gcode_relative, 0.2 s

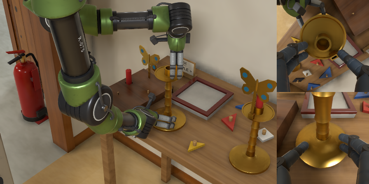R 536 -84 791, 83 2 -55, 9 -99 9, 61, tips 0 -38 145, 12 40 147, -12 41 147. L 581 -97 984, -1 0 -100, 73 69 0, 60, tips 0 39 145, 12 -38 146, -12 -38 146. Base. Camera -368 -902 1823, 55 58 -60, 71 -70 -2

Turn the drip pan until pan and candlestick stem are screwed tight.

T1 G91 G1 X0.2 Y-0.4 Z-0.2 A0.0 B0.0 C0.0 S62.7
T2 G91 G1 X-19.5 Y-29.8 Z-0.7 A0.0 B0.0 C0.0 S60.9
